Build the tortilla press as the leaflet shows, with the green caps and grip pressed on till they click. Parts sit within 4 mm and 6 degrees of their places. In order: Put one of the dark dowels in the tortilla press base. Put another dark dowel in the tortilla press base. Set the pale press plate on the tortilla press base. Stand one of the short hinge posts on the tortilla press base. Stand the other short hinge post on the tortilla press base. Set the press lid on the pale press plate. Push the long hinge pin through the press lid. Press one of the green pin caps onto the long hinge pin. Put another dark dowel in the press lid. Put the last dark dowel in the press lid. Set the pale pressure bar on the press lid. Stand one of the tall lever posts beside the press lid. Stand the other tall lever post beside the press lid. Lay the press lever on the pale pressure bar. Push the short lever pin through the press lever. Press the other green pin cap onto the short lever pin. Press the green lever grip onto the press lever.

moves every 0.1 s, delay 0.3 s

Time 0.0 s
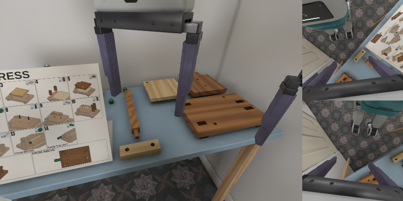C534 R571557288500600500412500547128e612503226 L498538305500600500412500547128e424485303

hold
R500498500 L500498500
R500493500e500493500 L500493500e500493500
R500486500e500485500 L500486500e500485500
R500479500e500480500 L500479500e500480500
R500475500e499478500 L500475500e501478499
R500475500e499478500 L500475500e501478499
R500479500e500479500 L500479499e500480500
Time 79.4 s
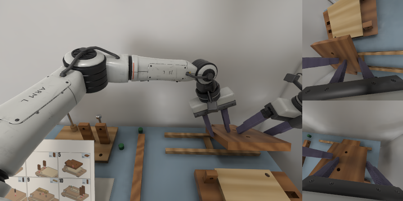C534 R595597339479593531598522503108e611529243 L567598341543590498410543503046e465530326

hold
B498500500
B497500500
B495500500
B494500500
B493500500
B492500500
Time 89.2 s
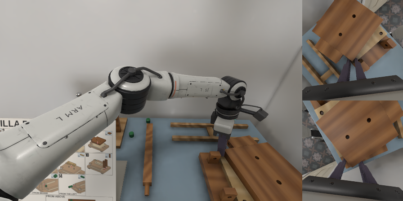C534 R621616294500600500558500581051e624532221 L569615332514599490442500418017e489537315

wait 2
R492489507 L509489493
R491479509502499501500 L509480495498501496500
R491472515503498501500 L507472500499500495500e495483502
R490471520504496500500 L504471501500498495500
R492478522504493500500 L502477496500494495500
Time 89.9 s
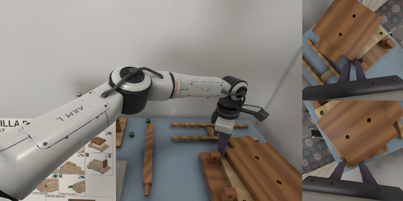C534 R621615294500600499558501581051e624532221 L569614332513599490442500418017e489536315

R494486521503489501500 L501485488499490495500
R495490519503487501500 L500489483499489495500
R494491518503486501500 L501490482498489496500
R494492518503486501500 L501491481498488496500
R493493518503486501500 L502492481499488495500
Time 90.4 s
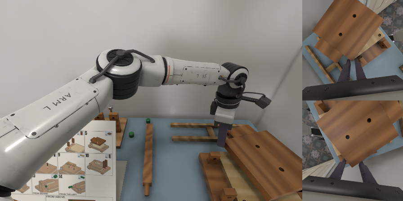C534 R622605301502600501551498586051e622529225 L566604333516599495450504413017e484528318

R492494517503487501500 L503492481499489495500
R491493516502487501500 L504492481499489495500
R491494515502487501500 L505493481499488495500
R490495515502487501500 L505493482499488495500
R489495515502486502500 L506492482499488495500
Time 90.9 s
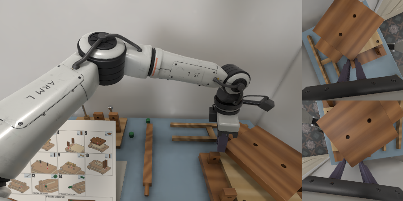C534 R624603308503600504529496596052e619529230 L562602327518598501472506404017e477521319

R488495514502486502500 L507493482500489494500
R487495514502487501500 L507493483500489494500
R487495513502487501500 L508493483500488495500
R487496513501486502500 L509493483500488495500
R486496512501486502500 L510494483500488494500
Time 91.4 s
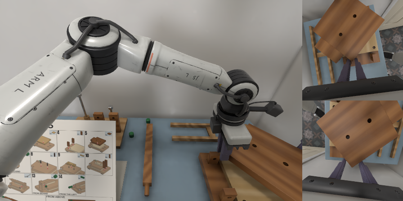C534 R624601314503600505506495600052e617529235 L560602318519598506494507400017e475514318

R485496512501487502500 L510494484500489494500
R484496511501487502500 L510493485501489495500
R484497510500487502500 L511493485501488495500
R484497509500487502500 L512494486501488494500
R483497509500487502500 L512494487501488494500e509488487
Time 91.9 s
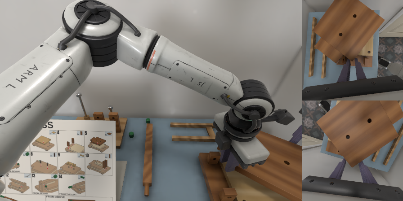C534 R623599320504600507483494598052e613529240 L560601309519598511518507402018e478509315

R482498508500487502500 L512494487501488495500
R482498507500487502500 L513495487502488495500
R482499507500487502500 L513495488502488494500
R481499506500487502500 L513495490502488494500
R481500505499487502500 L514496490502488495500
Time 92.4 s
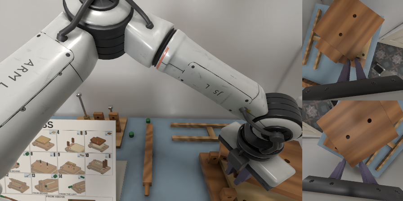C534 R620598325504600508461494592052e610530244 L561601300517597515540507409018e484504308

R481501504499487502500 L514496491502488496500
R481503502499488502500e496498505 L513498492502489496500
R481510500498490503500 L510503495502491496500
R481516497497493503500 L507508497501493497500
R484515496497496503500 L506506501
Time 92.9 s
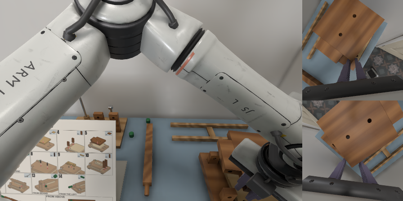C534 R615598329504599510440494580052e607530247 L564602291514597520560507420018e491502301

R488508496498498503500 L507500505502498497500
L507496507
hold
L508495508503500496500
hold
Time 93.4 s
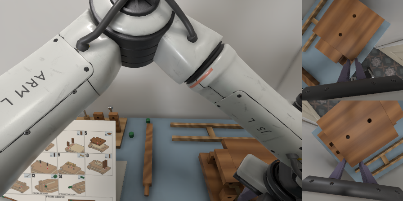C534 R611604330502600509432495573052e606532249 L564607286511597519568506427018e496504298

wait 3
R491501497498499504500 L507494509503500497500
R490502498498499505500 L507493509503499498500
R491502497498499504500
hold
R491502496 L507497508
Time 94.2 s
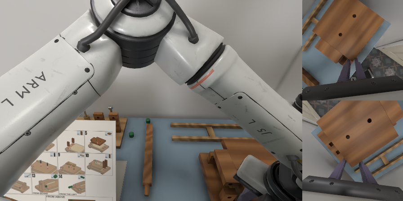C534 R611604330501600509431494573052e606532249 L564607286511597520568507427018e496504298

R491505495 L507499508e500504503
R492507493 L508501506e501507504
R492507491 L508501504e501506503
R492507492 L507501505
R491506494 L507500507
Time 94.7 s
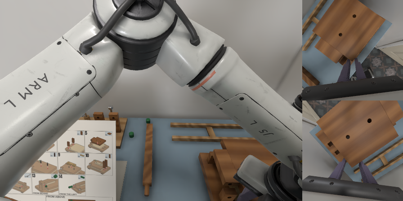C534 R611605330500600509431493572052e606533249 L564608286510597520569508428018e496505298

R492505496 L508499509502500497500
R492505496496500503500 L508497509501500497500
R491504496 L507495509500500497500
R491504497496499502500 L507495509
R491504496496499502500 L508495509501500496500
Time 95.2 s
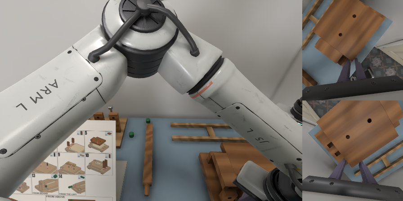C534 R611609329500600509431493572052e607535248 L564611285510598519569507428018e497508299

R492504496496500503500 L507496509501500496500
R492504496496500503500 L507495510500500497500
R491504496496500502500 L507496509500499497500
R491504496496500502500
R492504496496500503500 L508496509501499496500
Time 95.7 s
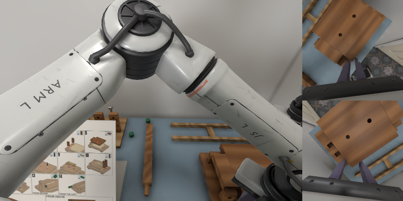C534 R611611329499600505431496572052e604536252 L564611285510598515568504427018e496509301

R492506496496500503500 L508498510
R492508496 L507501510502500497500
R491509496 L507504509
R491509496 L507505509
R491507496 L507502509
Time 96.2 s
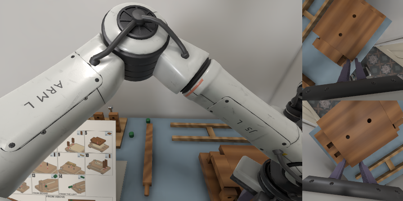C534 R611613330499600501431499573052e600538255 L564612286510599512569502427018e495511303

L508498509
R492503496
hold
hold
R497501499498499502504 L504498504501500497510
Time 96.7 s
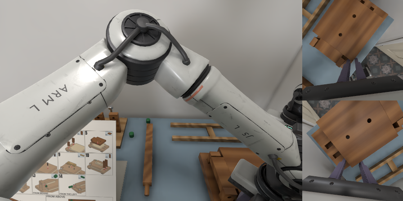C534 R611616330499600501431499573052e600540256 L564615286510599512569502427018e496513303

R501500501499500501500 L500498500501500498504
R503499503 L498498499
R504498502 L498498498
R502499501
L499500499500500500500
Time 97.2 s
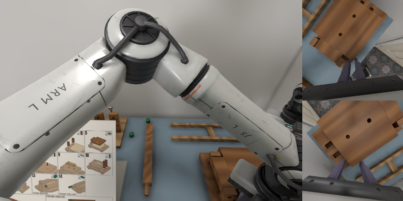C534 R611616330499600500431499573056e598541257 L564615286511599512569501427016e496512304

L500500500
hold
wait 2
R500485500 L500488500
R499469498 L498476502501500500506
R495459489 L492474510504502498500
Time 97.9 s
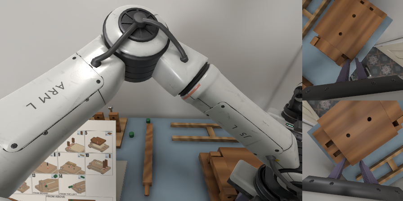C534 R612616331498600500431499573056e596541258 L563614285511599512569501427022e495512303

R490458479 L484478519508503497500
R485458469 L474481531510503497500
R480459462 L464483538510504498500
R478462459 L456486540509505503500e463479508
R477465457 L453490541508506510500e470485506
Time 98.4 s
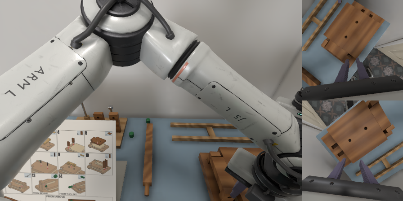C534 R610600326499600500431499573056e604531251 L560604290514597518567504426028e489504304

R476467455499500500500 L451492541507506516500
R476468454e512481468 L449493540506505519500
R475470454e509482469 L448494539505505521500
R475470454 L448495539504505522500
R475471454 L448496539503504523500
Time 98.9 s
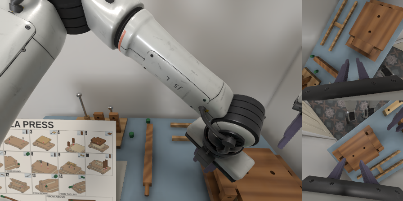C534 R598580304500600501431499573056e617519231 L537597311507594532558523421028e471494309

R475471454 L447496538501504523500e489510511
R474471454 L447496537500504524500e485521519
R474473456 L446496536499503524500e484529522
R479478464 L446497536497502525500e489524516
R485483474 L447496535495501526500
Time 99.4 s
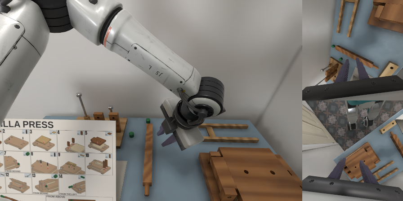C534 R585564280500600501431499573056e621511215 L508595333473588539536546419028e463495313

R491490484 L447496534494501526500
R496495493499500500500 L447496534493501526500
R498498498 L447497534491500526500
L447497533490499525500
R500500500 L447497532488498525500
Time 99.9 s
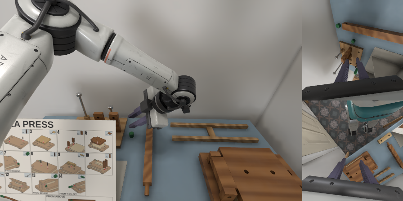C534 R575553263500600501431500573056e621507206 L479592352437570534509550414028e457506320

L448496532487498524500
L449497532486497523500
L449498532485497521500
L449501532486497515500
L452503532489497509500e483537505
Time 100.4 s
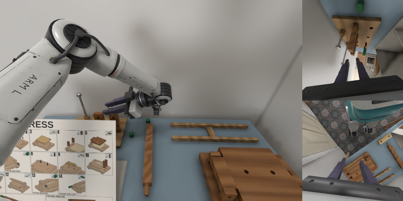C534 R574553262500600500431500573056e620506207 L450590370410539520492530405028e459519325

L461503526491498505500e484532504
L472503519493499503500e491526501
L485502513496500501500e497518501
L493502507498500501500e499511499
Re499498498 L497501503
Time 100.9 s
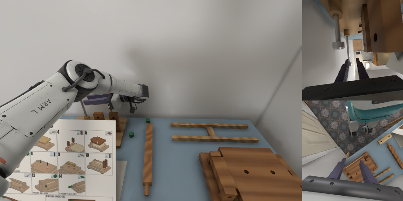C534 R574552262500600500431500573056e621506206 L424590386402519506495504400028e453539329

hold
hold
hold
hold
hold
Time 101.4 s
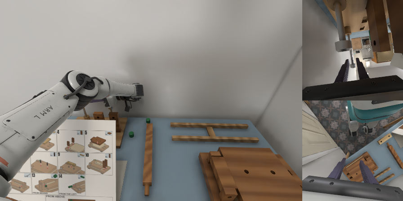C534 R574552262500600500431500573056e620506206 L419591390402517504495500400028e453545329

hold
L494501500500500499500
L488501501e486501501
L486501502
L487502502500499499500
L492501501
L496500500
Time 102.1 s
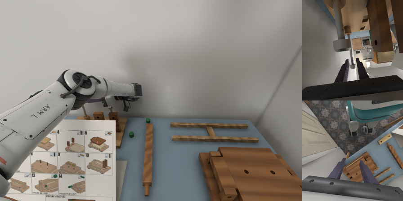C534 R574553262500600500431500573056e620506206 L416591390402518505495500400028e450545329

hold
hold
L500500500500501500472
hold
L500500500
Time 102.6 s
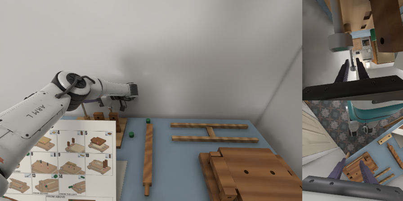C534 R574553262500600500431500573056e620506206 L413592391402519504496500400028e447545329

hold
hold
hold
hold
hold
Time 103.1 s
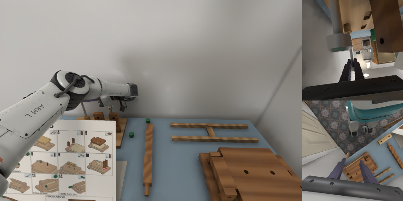C534 R574553262500600500431500573056e620506206 L413592391402519505495500400009e446545329

hold
Le497504500
hold
L499498500e495505501
L500491500
L500483500
L500478500
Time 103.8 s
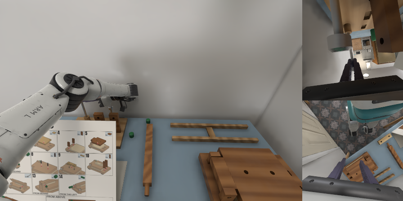C534 R574553262500600500431500573056e620506206 L413592391402519505495500400009e446546329

L501477499502500500500
L505470499506501498500
L511464497510503496500e489460497
L520465489514504493500e491448493
L529471480516504490500e493447489
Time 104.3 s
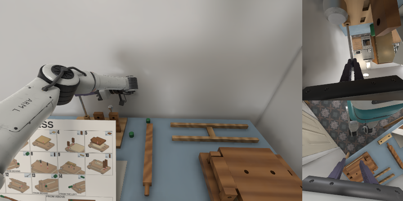C534 R574553262500600500431500573056e620506206 L413582390402519506495502400009e442540329

L537481470517503487500e497454488
L543491463517502486500e500462487
L546500460515501485500e504471489
L546505459513499484500e508477491
L546509458512498484500e510484494
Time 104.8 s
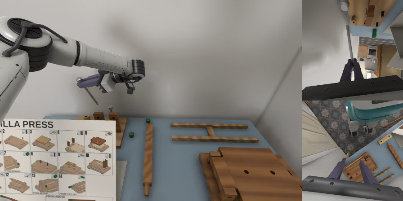C534 R574553262500600500431500573056e620506206 L428567380408533521490532406009e436516325

L546512458511498485500e511491497
L546513458510497485500e513495499
L546514458509497484500e519491496
L547515457507497484500e524487493
L547515456507496484500e525491494
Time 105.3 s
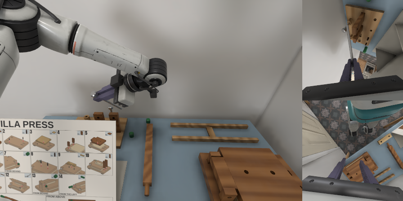C534 R574553262500600500431500573056e620506206 L452571358420551531502555416009e440504320

L546515456506495484500e525496496
L545515456505495484500e525498496
L546515455505494484500e527499496
L547515455505494484500e529500495
L547515455504493483500e530499492
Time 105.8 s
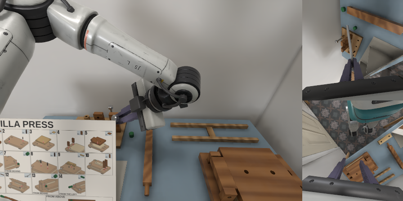C534 R574553262500600500431500573056e620506206 L476578334435568535525562426009e451499317

L547516454503493483500
L547515454502493483500
L546515454501492483500
L546514454501491482500
L547514454501491482500
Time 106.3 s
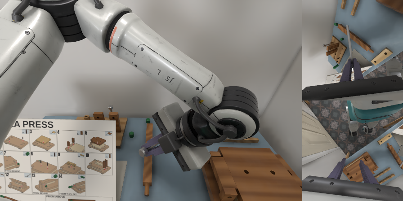C534 R574553262500600500431500573056e620506206 L500586310453581535551557436009e467498313

L548514453500491482500e529507487
L547514453499490481500
L547515454498488480500
L548515454497487479500
L549516453496487478500
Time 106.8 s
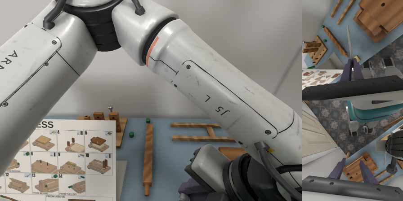C534 R574553262500600500431500573056e620506206 L524593285475592531576538448009e484500306

L547519455495485477500e523521492
L543522461494484476500e520537505
L538524469493483475500e515543510
L527523480493486479500e507531509
L516520491493489484500e501519507
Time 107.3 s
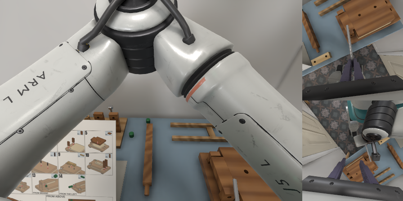C534 R574553262500600500431500573056e620506206 L548603262506597524595502470009e497505297

L507518499494491488500e496520512
L502516502496493491500e495526515
L501510502498496494500e496521511
L501504501499498497500e497514507
hold
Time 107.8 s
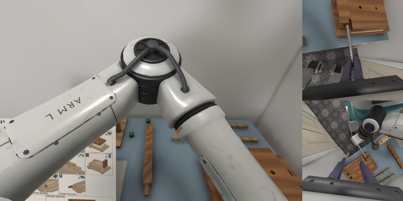C534 R574553262500600500431500573056e620506206 L558614255531594517595470494009e501521302

hold
hold
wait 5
L499500501e499505502
Le498510504
L499499502
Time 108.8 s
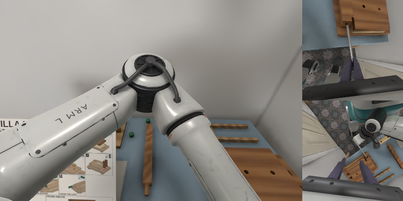C534 R574553262500600500431500573056e620506206 L558616256534592516594466497009e499528306

L499499503e496507505
L500500504e496507505
L500500505
L500499506
L500500506
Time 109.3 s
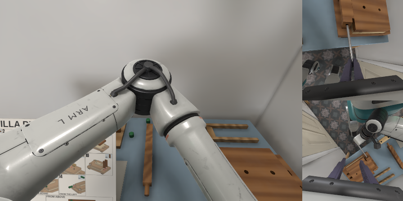C534 R574553262500600500431500573056e620506206 L558616257534592516594466497009e498531308

L500500506
L500500506
L500500506
L500500505
L500500505
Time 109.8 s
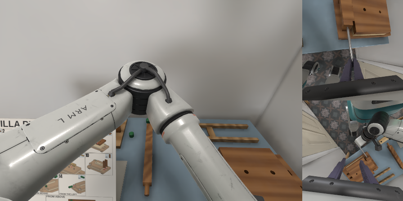C534 R574553262500600500431500573056e620506206 L558616260534592516594466497009e496532309

L500499506
L500499506
L500499506
L500500506
L500500506
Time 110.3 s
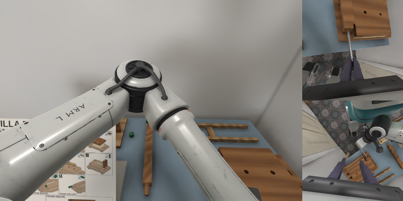C534 R574553262500600500431500573056e620506206 L558616263534592516594466497009e494532311

L500500506
L500500506
L500499505
L500499505
L500499506
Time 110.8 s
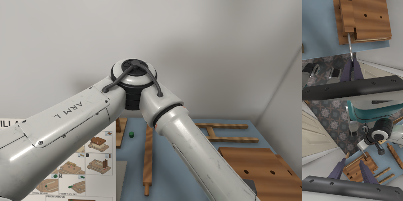C534 R574553262500600500431500573056e620506206 L558616266534592516594466497009e492532313

L500500506
L500500506
L500499506
L500499505
L500499505
